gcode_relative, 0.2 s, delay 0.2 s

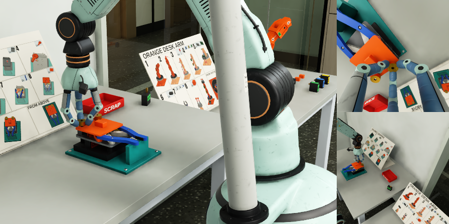R 446 46 939, 0 -1 -100, 94 34 0, 19, tips 0 -17 146, 15 9 146, -15 9 146. Base. Camera -450 970 1443, 52 -78 -35, -83 -56 1

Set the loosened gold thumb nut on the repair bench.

G91 G1 X-0.3 Y-0.2 Z-0.1 A0.1 B0.3 C25.6 S4.1
